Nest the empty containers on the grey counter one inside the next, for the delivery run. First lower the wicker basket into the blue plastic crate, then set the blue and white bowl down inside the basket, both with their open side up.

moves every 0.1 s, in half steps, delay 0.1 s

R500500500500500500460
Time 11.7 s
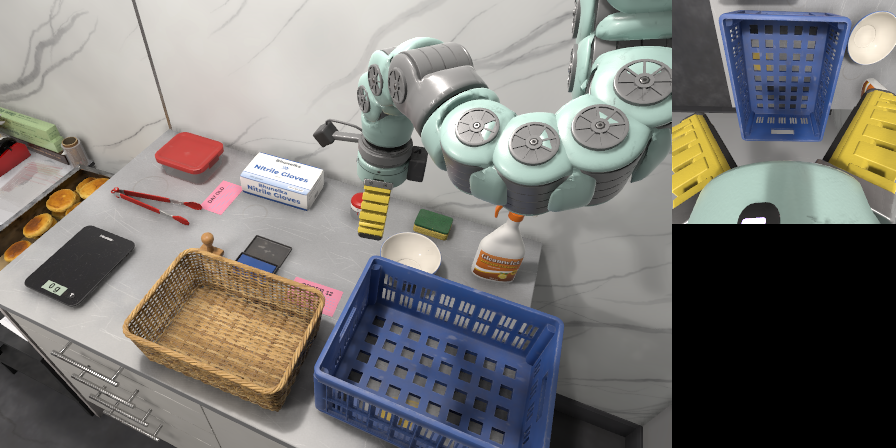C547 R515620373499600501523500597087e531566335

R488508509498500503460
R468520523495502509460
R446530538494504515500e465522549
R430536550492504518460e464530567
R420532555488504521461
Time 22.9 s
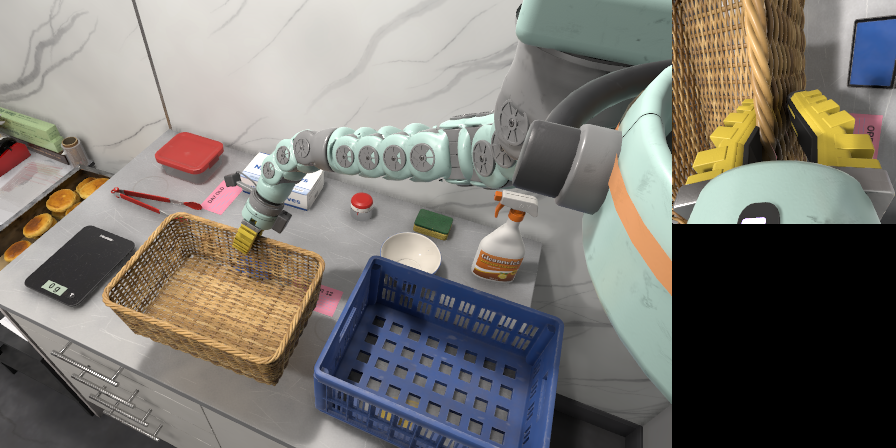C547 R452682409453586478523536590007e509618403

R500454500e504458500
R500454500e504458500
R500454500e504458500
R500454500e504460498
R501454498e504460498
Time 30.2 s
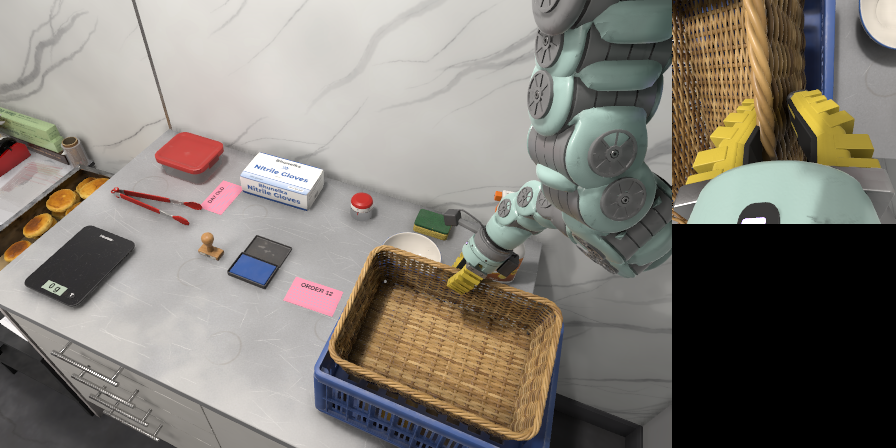C547 R557681384461592500532513594007e587610351

R497550494519504490500
R499540495522508490500
R498530496528510488500
R498528499529512489500
R498528499527514490500
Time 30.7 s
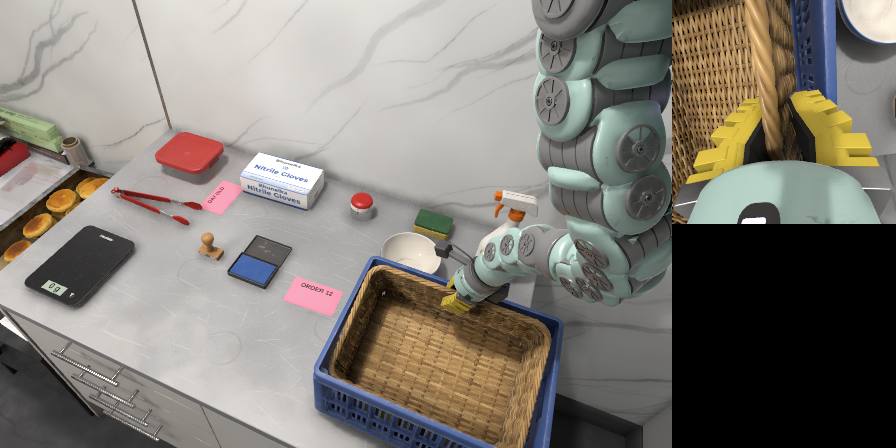C547 R557693383472593524538488592005e581616342

R499532497520512493500
R498534496511510497500
R499534497501508498500
R498534499497506501500
R498534499494504503500
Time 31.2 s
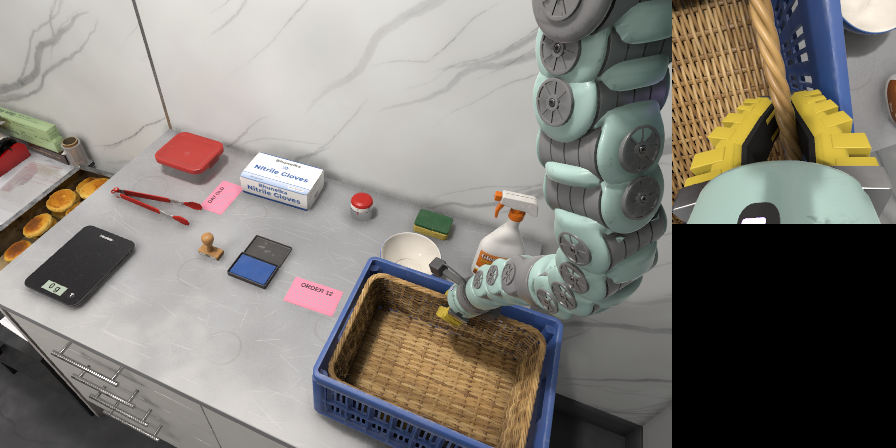C547 R557703383478590537547477585007e575622340

R500530500494502503500
R498526499492502502500
R496522502495502501500
R498520503496502502500
R500514504
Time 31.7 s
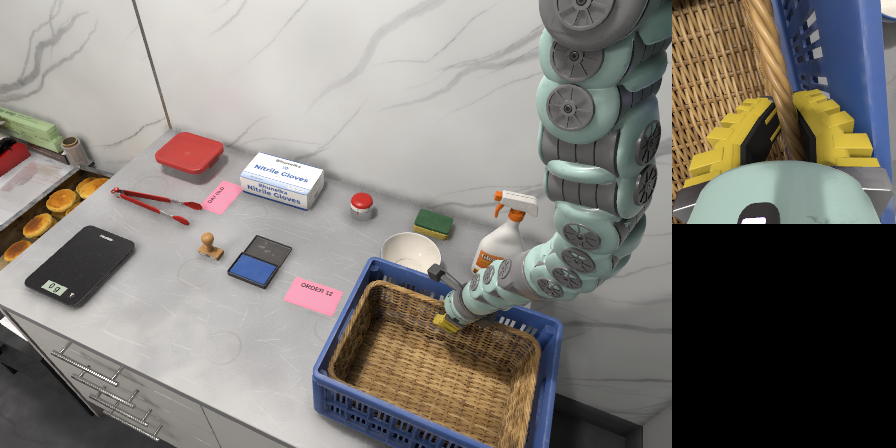C547 R556709383476592531549484586007e577624348

R502508504498500499500
hold
hold
R500502504506500497511
hold
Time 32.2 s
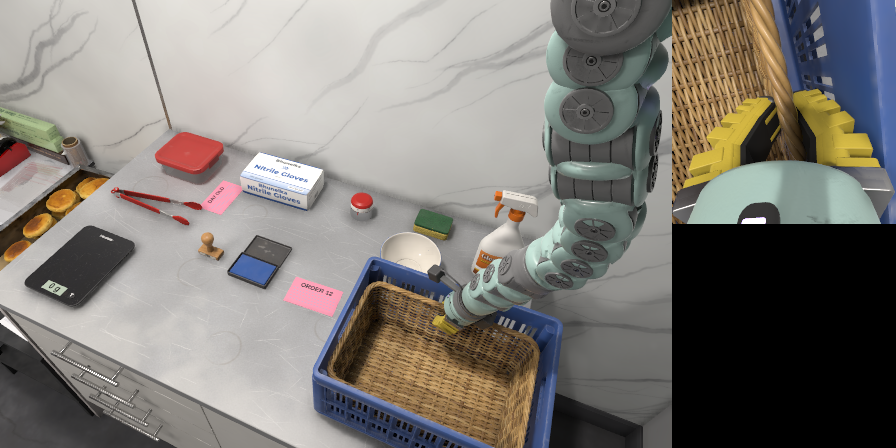C547 R556710382476592530549485586007e579624353

hold
hold
hold
hold
R499498502500500500500
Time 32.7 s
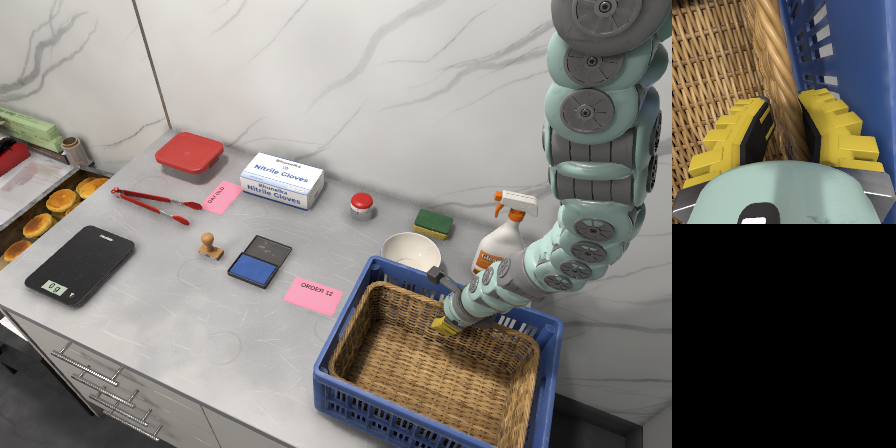C547 R557710382477592532549483586019e578625352

R497492498499500502500
R498486496
R505484496500502500500e484496463
R509486496e488496468
R505484496
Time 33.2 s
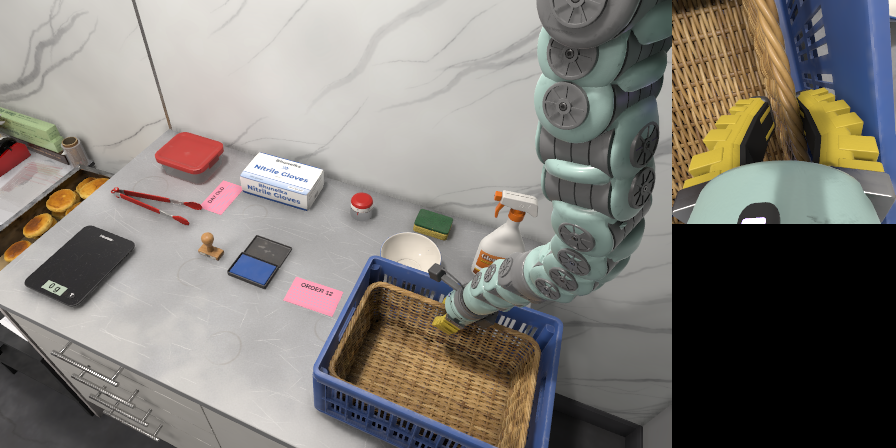C547 R557707382476592532549483585019e576624346

R505480496
R506466494
R507448492500500500500
R511432488
R513422485
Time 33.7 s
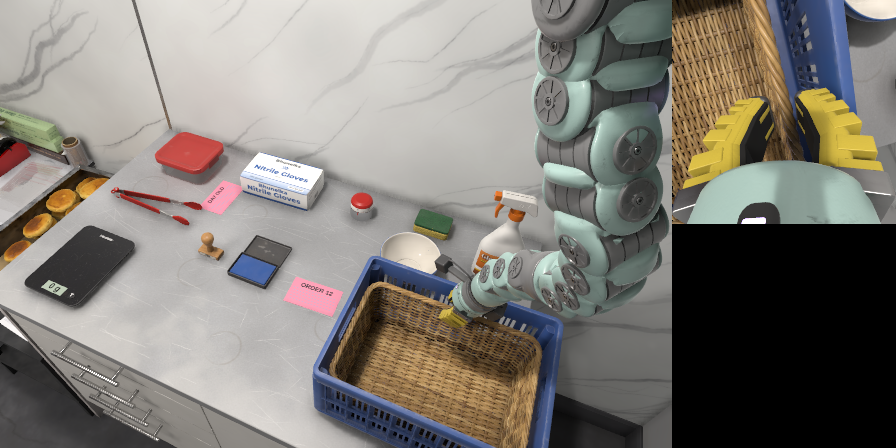C547 R558698381477592532549483586020e576621338

R514418487500500500500
R510422490
R502452492
R498484496
hold
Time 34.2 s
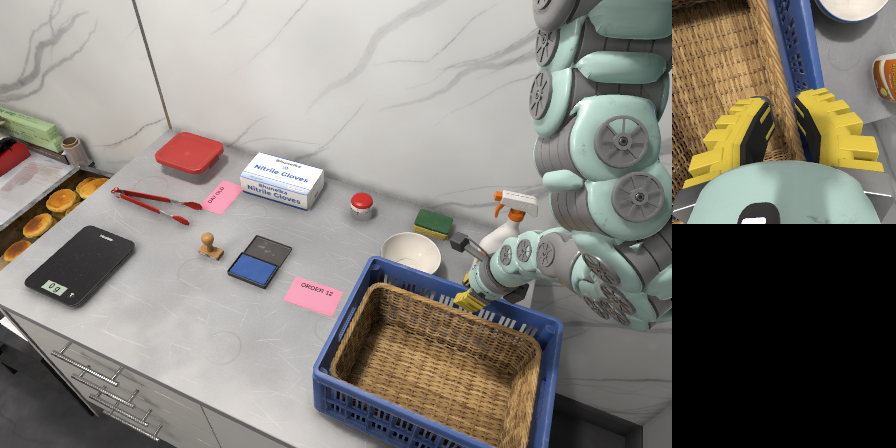C547 R561680378477592532549483586019e581608329

hold
R495488525498482492521
R490476550494462483500
R485466574490446473500
R481462584486436469500
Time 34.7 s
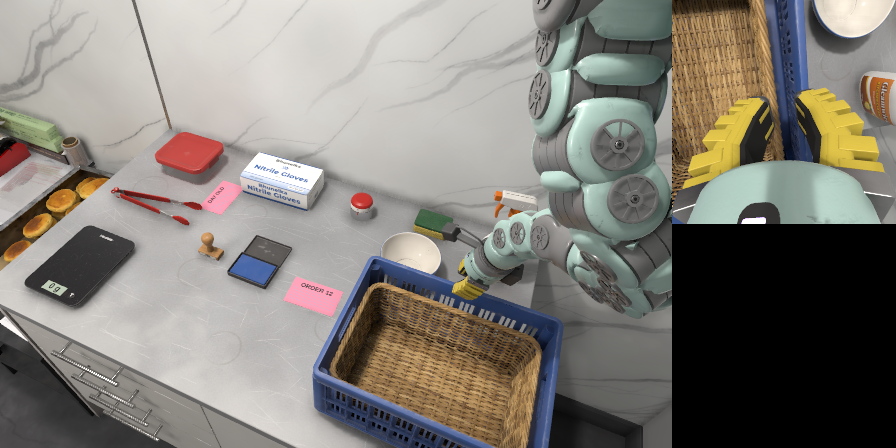C547 R559677385479595525531482593025e582608335

R474458593486432469500
R465456593486430469500
R458456589485428470500
R452456588483428469500
R442456584482430471500
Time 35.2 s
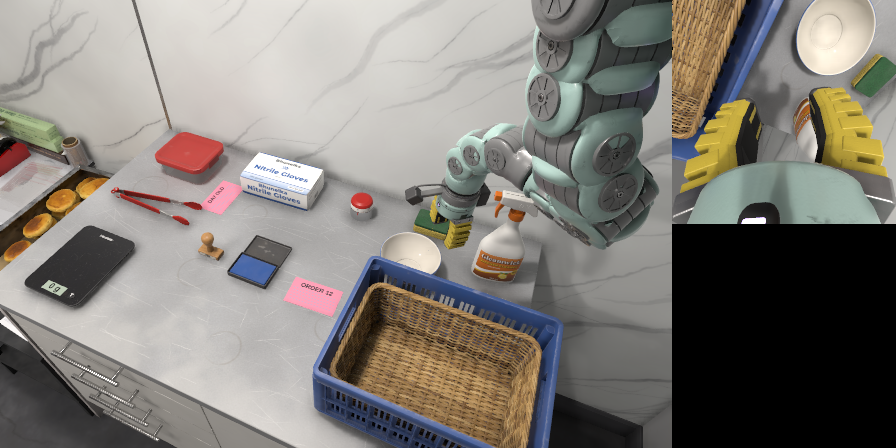C547 R551667408498600506465494593042e578608369

R435456580481430473500
R433458572480434475500
R432462562479440476500
R437468549481448480500
R449474535486460485500
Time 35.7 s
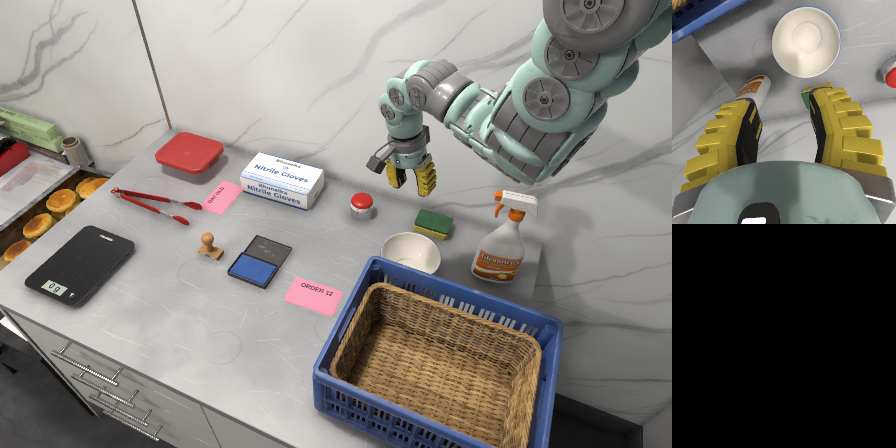C547 R534656427523597495420522555042e553600399

R459480527488468489500
R461480528490470490500
R461480528490470490500
R464484523490472490500
R467486518492476491500
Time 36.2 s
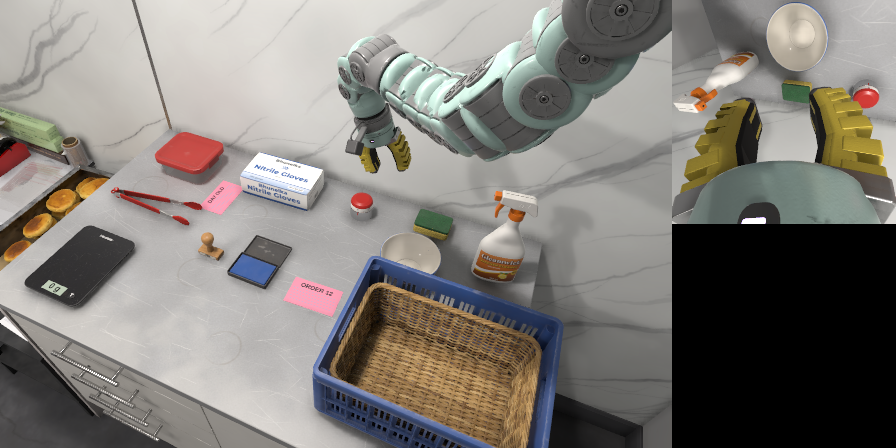C547 R523651435535593493410536526042e528592406

R474488513493480492500
R488494509498488496500
hold
hold
hold
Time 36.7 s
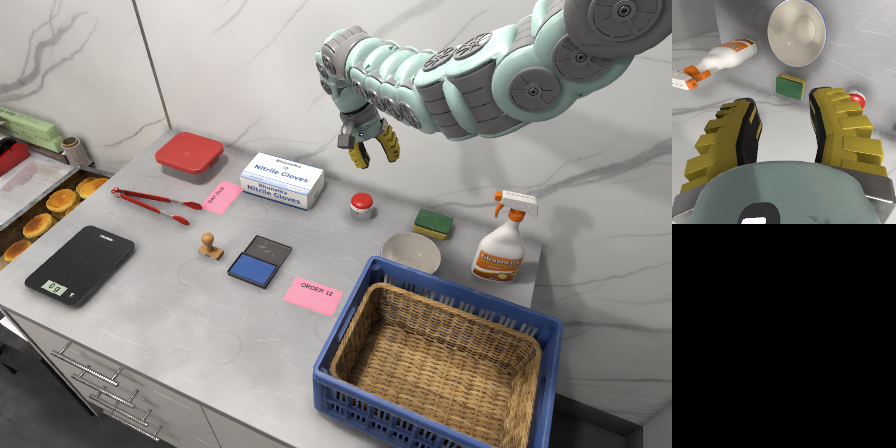C547 R519649437540591493410541514042e515586407

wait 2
R500504500
R500512500e493506500
R499522502e495518501
R497532501e499532502
R500540500e499536502
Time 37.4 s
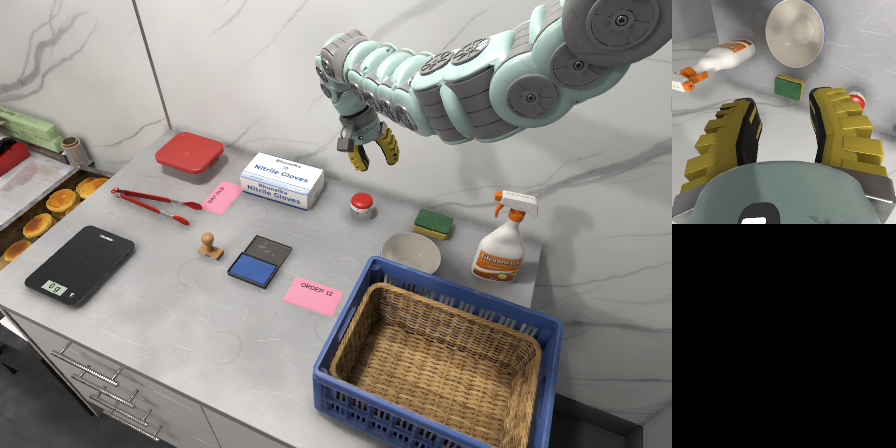C547 R519652438540591494410541514042e514588407

R500546500e495538501
R502548501e496542502
R503548499e499544502
R501544498e500542500
R500538500e500540500
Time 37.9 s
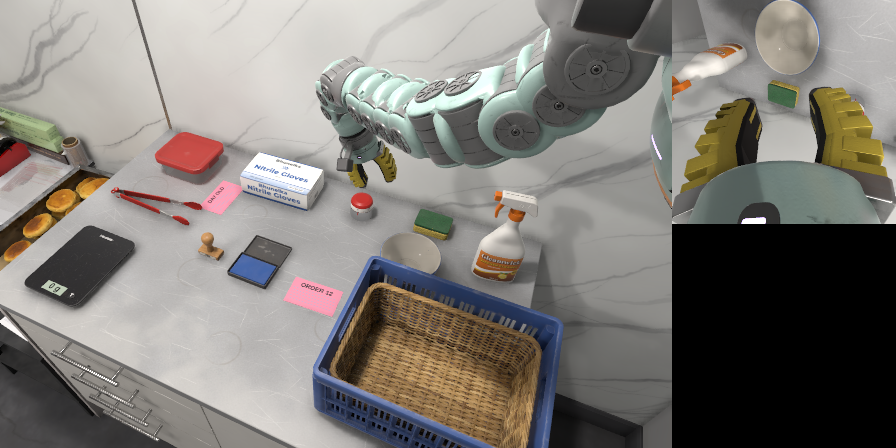C547 R519664438540591494410541514042e514599407

R500538500e500542500
R500542500e500544500
R500544500e499544502
R500540500e500542500
R500542500e500542500
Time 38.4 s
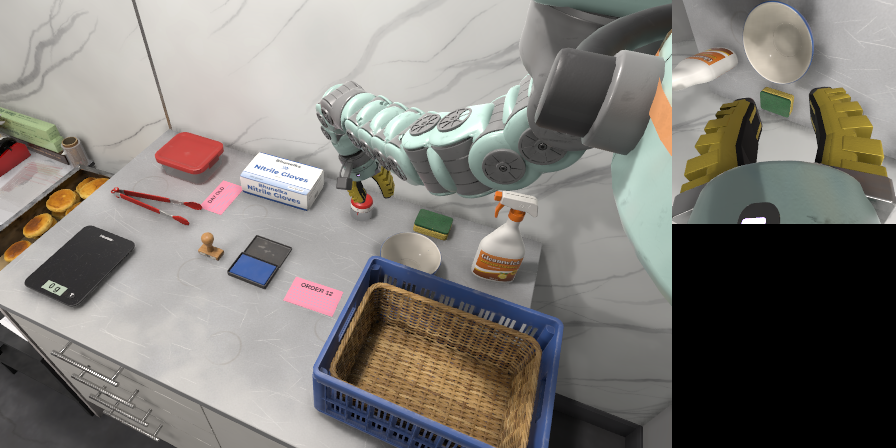C547 R519675438540591494410541514042e514610407

R500544500e499544502
R500542500e502544501
R500538500e500540500
R500540500e500540500
R500542500e499542502
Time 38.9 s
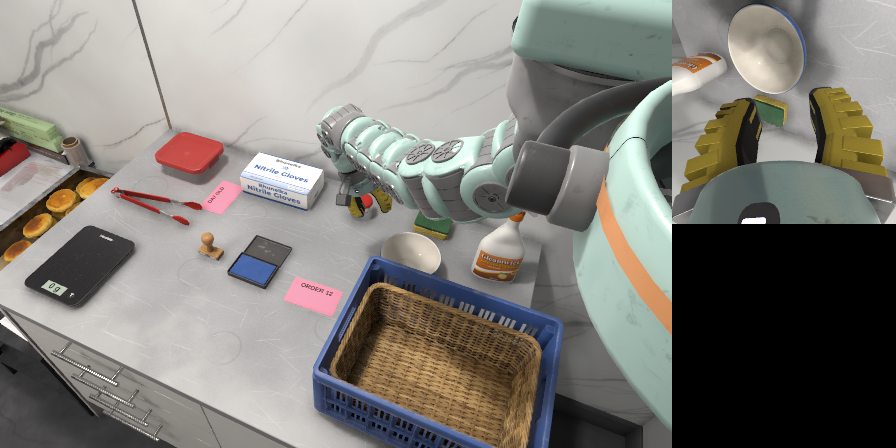C547 R519686438540591494410541514042e514621407

R500542500e500542500
R500540500e500542500
R500542500e500542500
R500542500e500542500
R501542498e500542500
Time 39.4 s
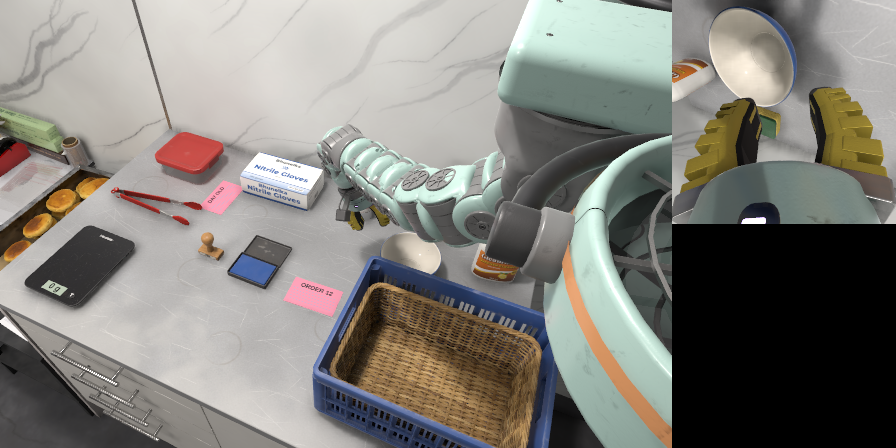C547 R519698438540591494410541514042e514632407

R500540500e500540500
R500538500e500540500
R500530500e503540499
R500522500e504534498
R500512500e501518498
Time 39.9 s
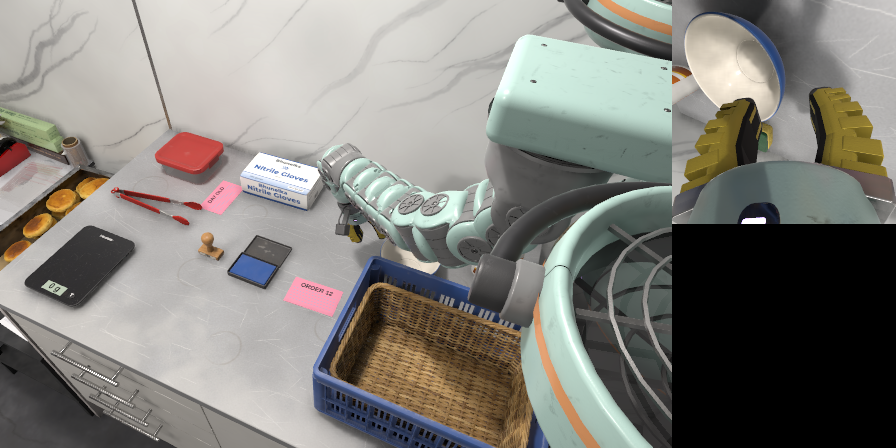C547 R519708437540591494410541514042e514645407

R497504501500500500500e499506502
hold
hold
hold
R513520501
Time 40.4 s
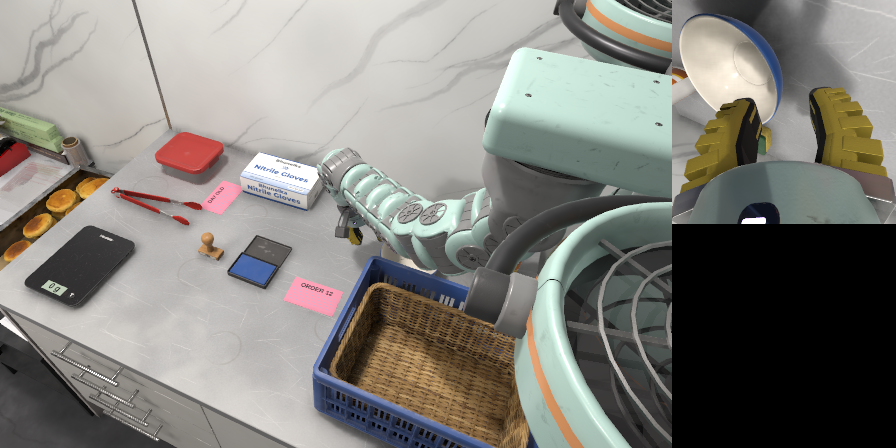C547 R519709437540591493410541514042e514646407

R526538499
R533548498
R532550497
R524550498502498501500
R525548496
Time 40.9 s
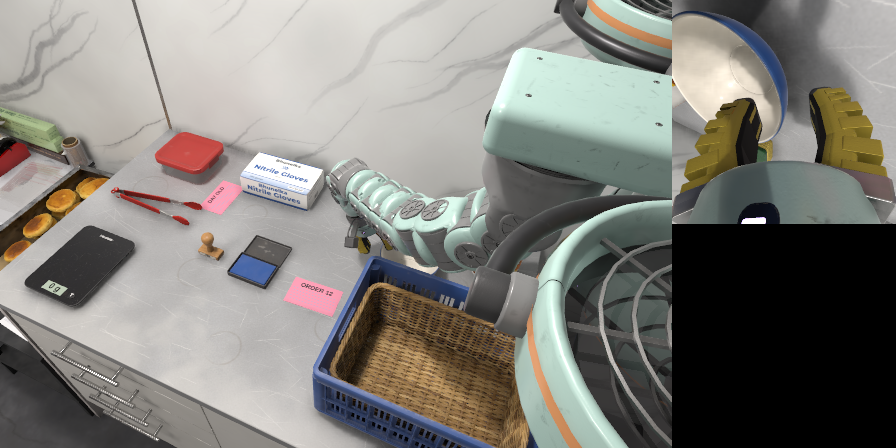C547 R525718437540591493410541514042e517650408

R521540496
R516530500
R507518500
hold
hold
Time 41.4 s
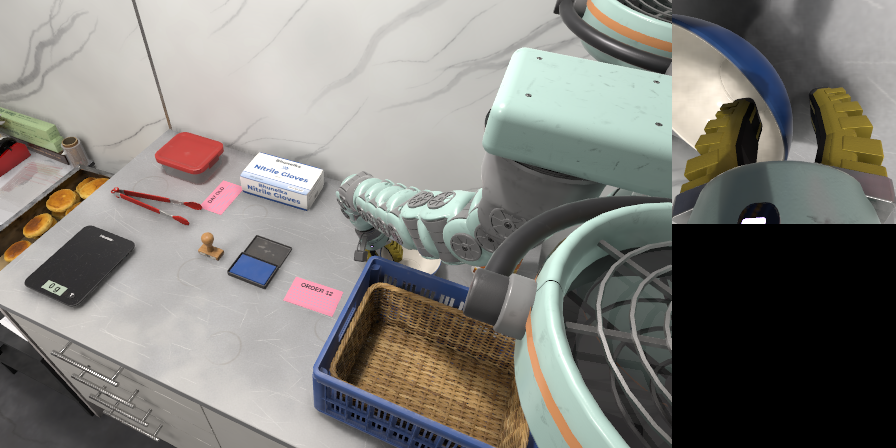C547 R530728436540591494410541514042e520654409

R501500503500500500460
hold
R500500500
hold
hold
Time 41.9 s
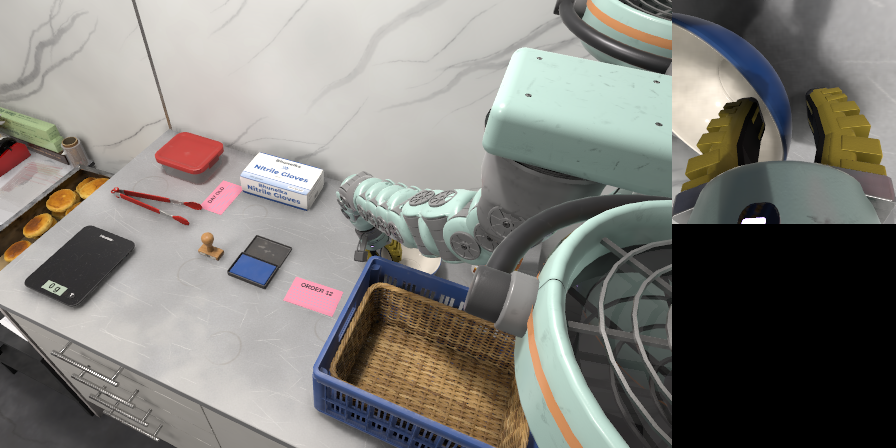C547 R530728437540591494410541514029e520654410

hold
hold
hold
hold
hold
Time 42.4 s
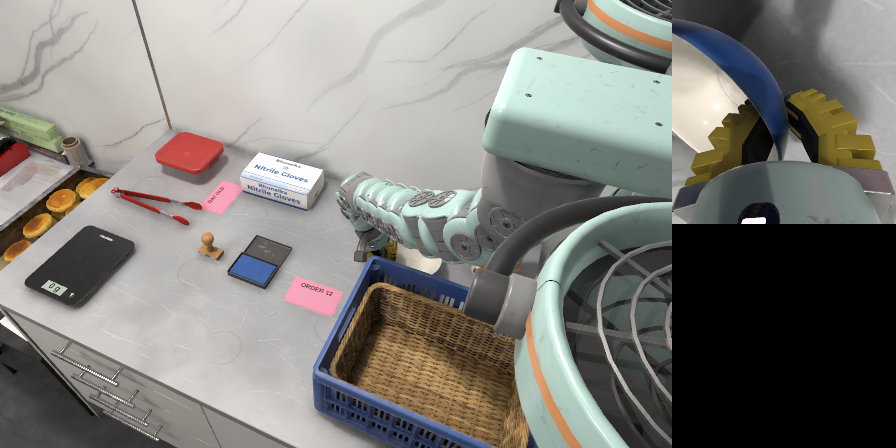C547 R530728436540591494410541514004e520654410

hold
hold
R500498500
R500490500e501486503
R500478500e500472504
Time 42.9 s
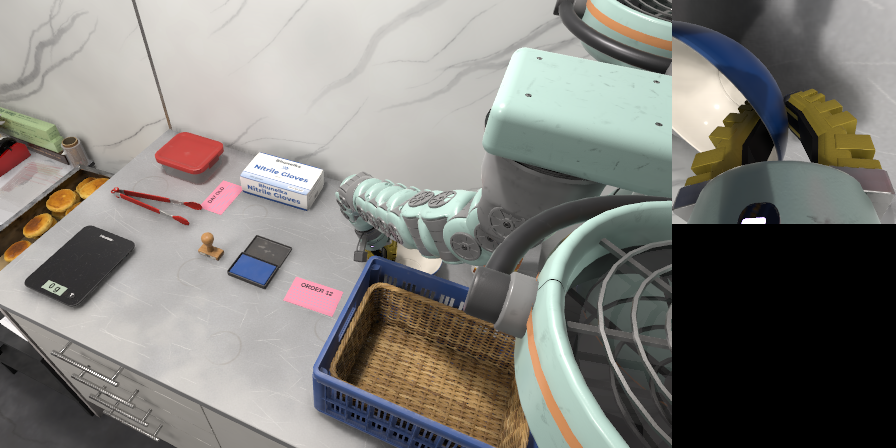C547 R530727436541591494410541514004e520654409

R499464502e501460503
R500452500e498454499
R500442500e496448495
R498440499e496448495
R500446500e497452498
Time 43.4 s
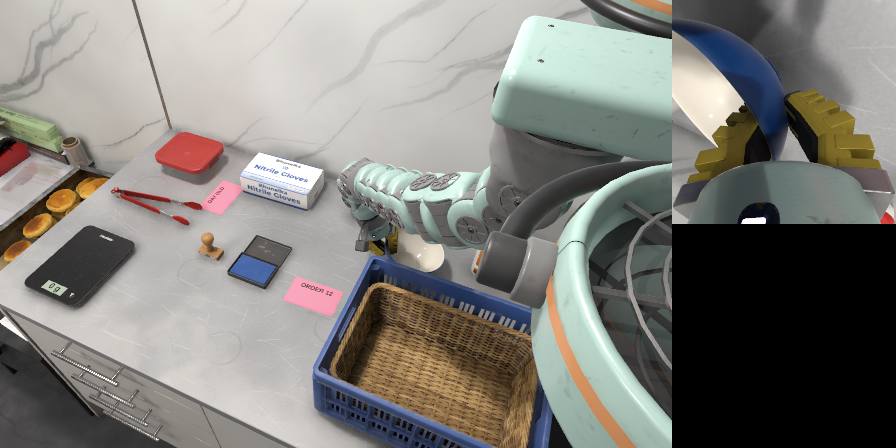C547 R530717437540592494409540514003e520643409

R501452498e498456499
R501456498499500497500e500456500
R500454500e499456502
R499454502e500456500
R500452500e499456497
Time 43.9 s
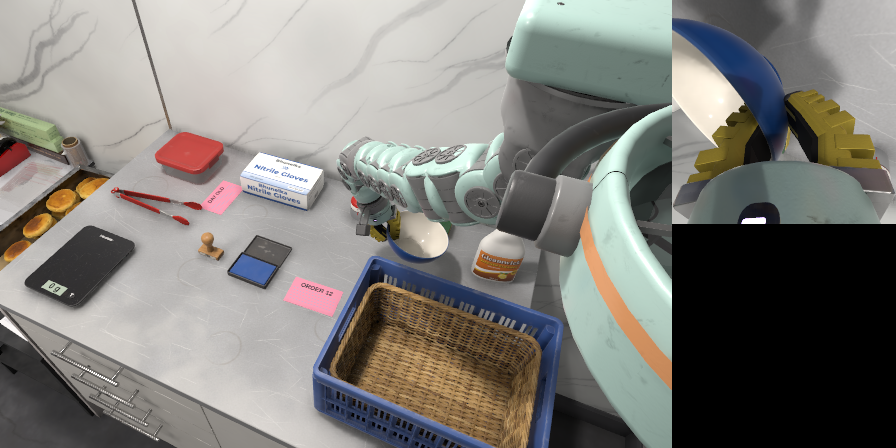C547 R530703437540591494410541514003e519629409

R501454498e499456497
R500454500e500456500
R500454500e500456500
R500458500e502458501
R498466499e504464505
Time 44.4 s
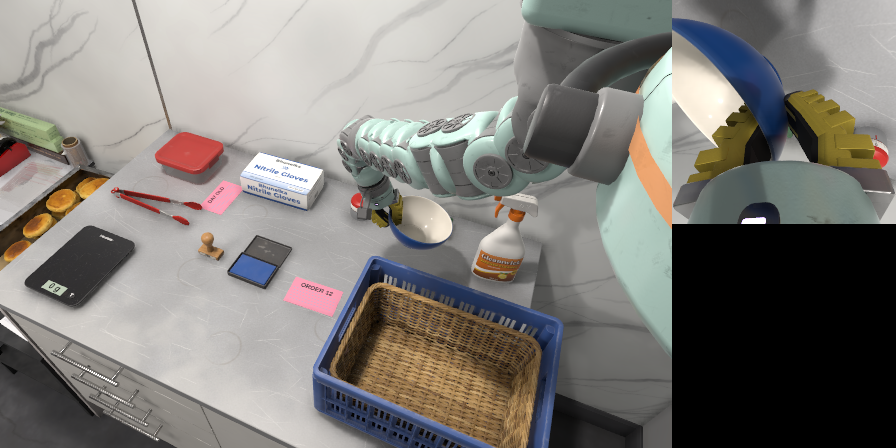C547 R530691437540591494410541514003e520617409

R500478500e504478505
Re502492501
hold
hold
hold
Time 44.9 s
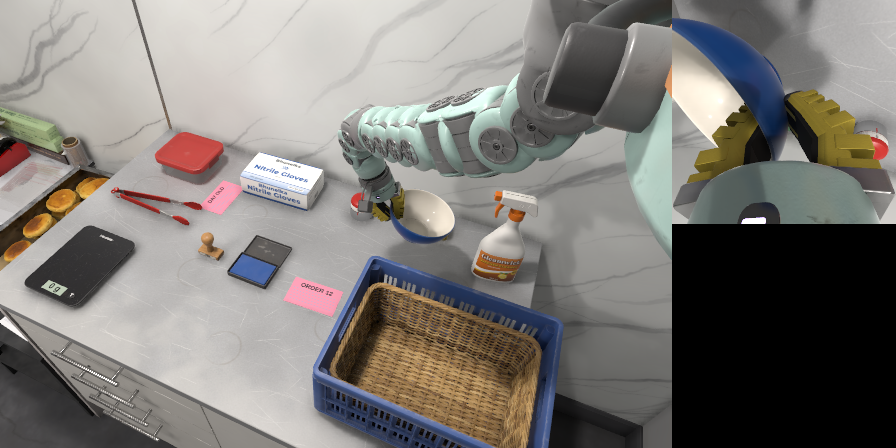C547 R530688436540591494410541514003e520614410

hold
hold
Re505508496
Re511516493
hold
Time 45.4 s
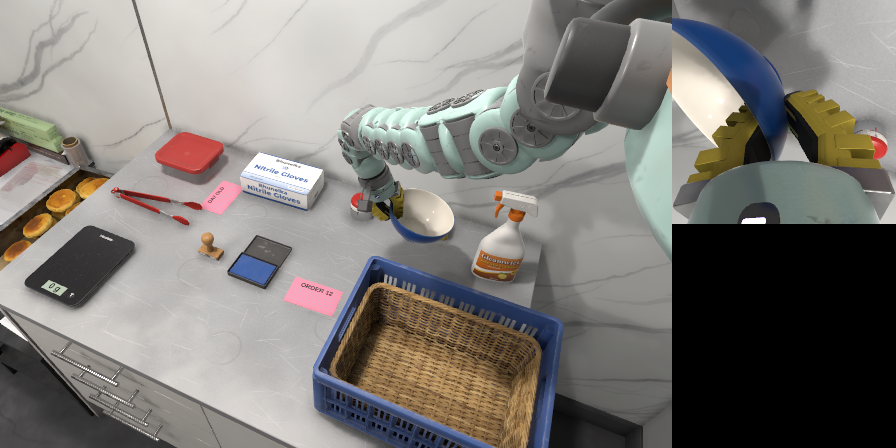C547 R530688436540591494410541514003e522616409

Re508510498
R501496503
Re507508500
hold
hold
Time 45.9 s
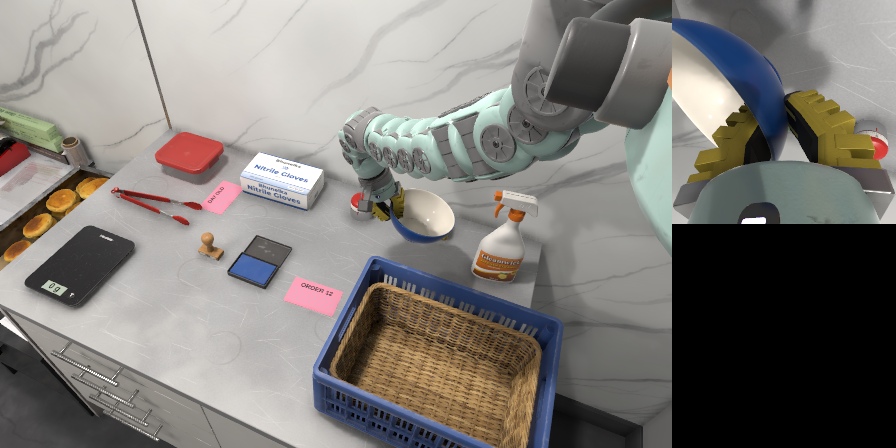C547 R530688436540591494410541514003e524618408

R499498502e502504501
R501498503499500497500
hold
hold
hold
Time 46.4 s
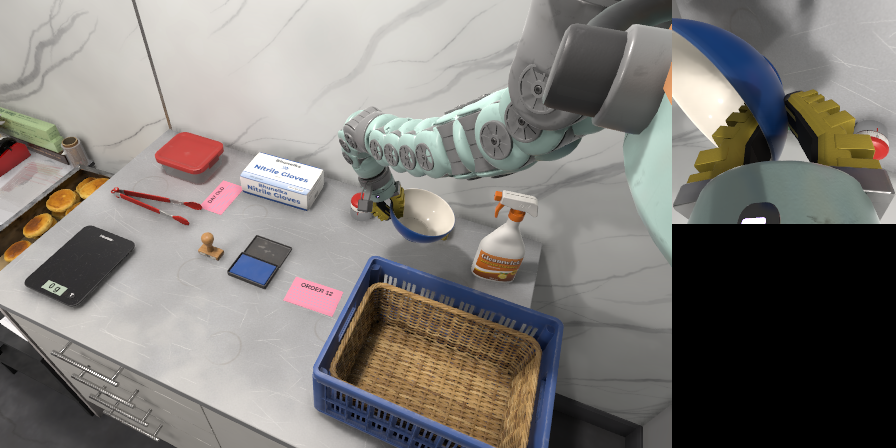C547 R530688437541591494410541514003e524619409

hold
hold
Re506498501
R500498500e507494504
Re505488507
Re503484511
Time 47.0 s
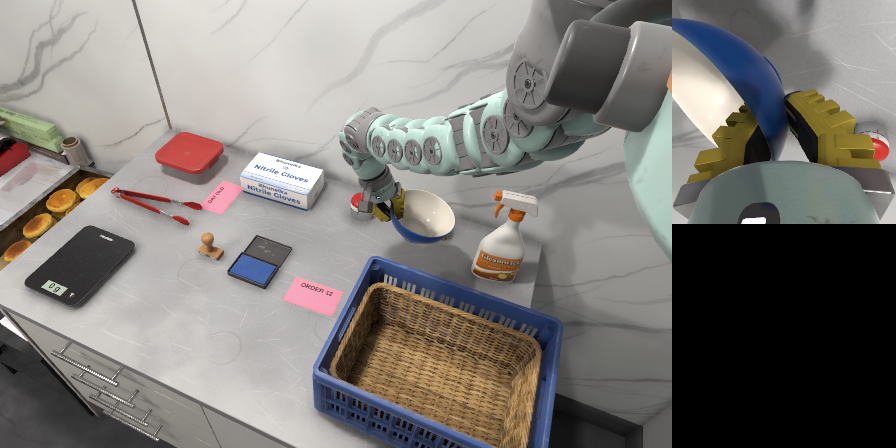C547 R529688436540591494410541514003e525618409

R502498501e503486511
Re502486513
R499494497e504484509
R501476498e507492495
R499460497e506496473
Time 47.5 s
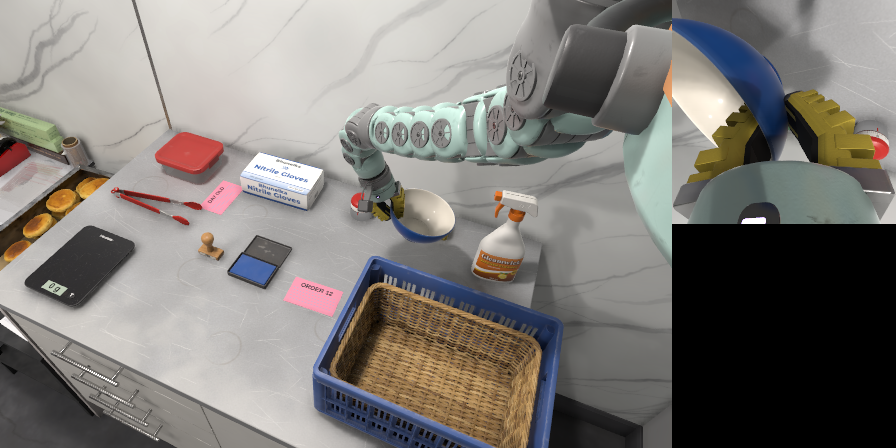C547 R530687436540591494410541514003e526615412

R499456486e497502457
R499456465499504497500e484502440
R502456448499510497500
R504464438501512498500
R507480423499516497500e466502418
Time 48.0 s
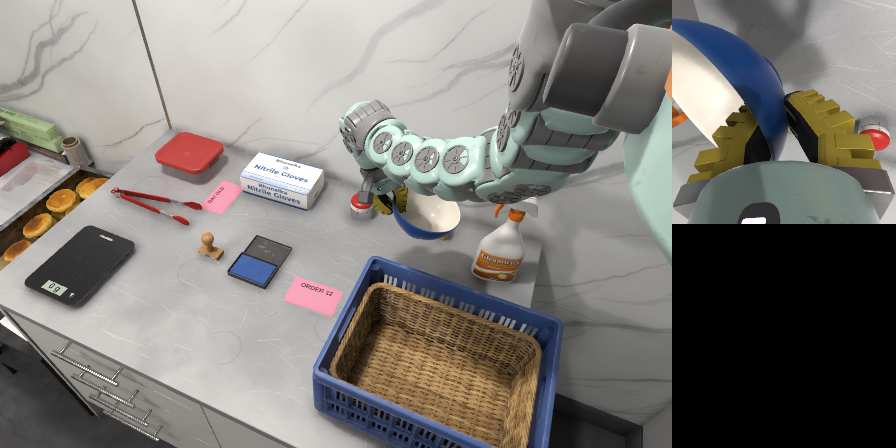C547 R530675428539592491410540520003e523616398

R508494410499518497500e469498413
R509496401499520497500e474496409
R511498393500520496500e479496405
R512498391500520496500e492504403
R511500389499522497500e505508399
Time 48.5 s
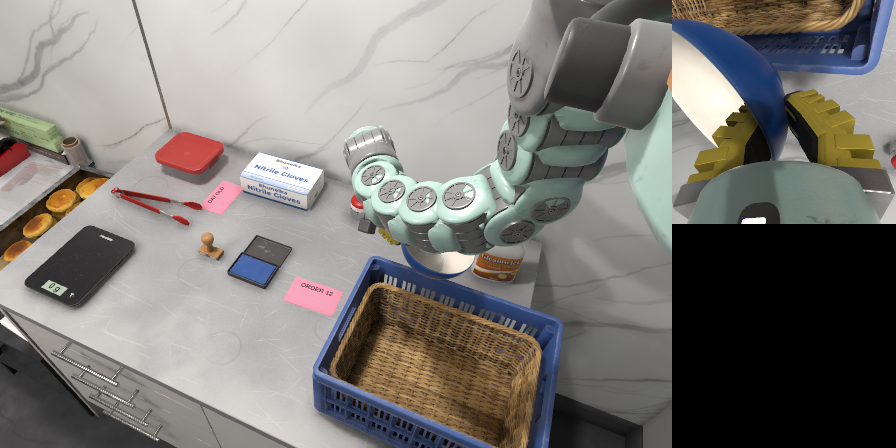C547 R534674399536592483416540538003e516616369

R512498391499522497500e517508403
R510500390499522497500e527506405
R510508395499520497500e534504409
R509522404501518498500e543508418
R510546427499514497500e539520444
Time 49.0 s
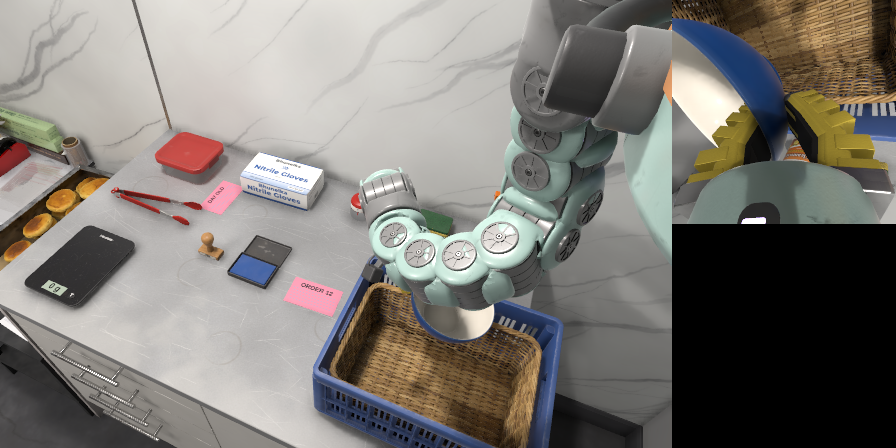C547 R538676370533591476426541554003e524617344

R507566456499510497500
R503580479
R499584495
R501580498
R500574500
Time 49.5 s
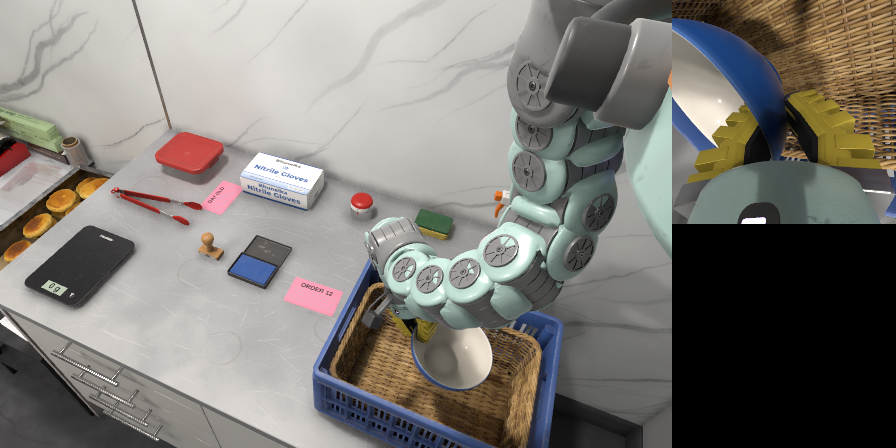C547 R538695364533591475429541557003e527626342

R500572500
R502570501
R502566501
R502558501498502499500
R500544500
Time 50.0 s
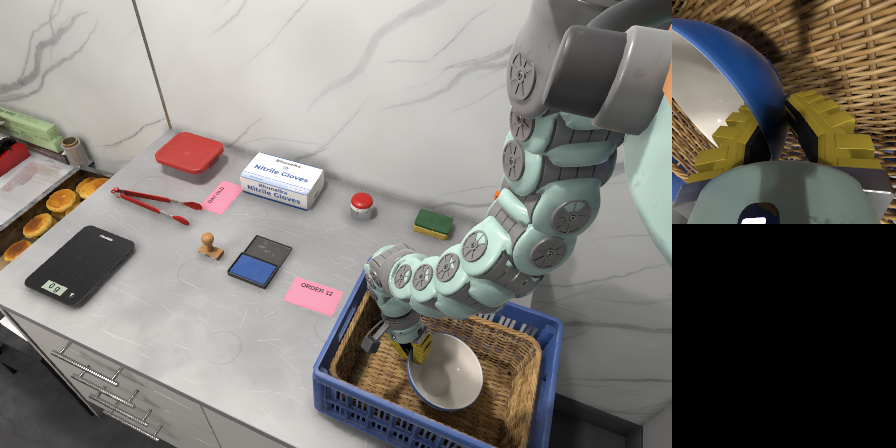C547 R539717364533591475429541557003e532639351

R499532502
R500526500
R503526499
R500516500
R503508499
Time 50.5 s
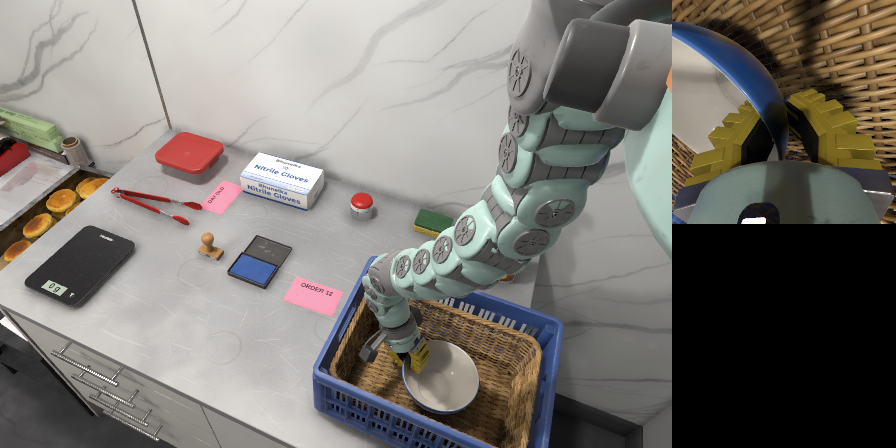C547 R538723364533591474430542557004e533642358

hold
hold
R504506498501498503522
hold
hold
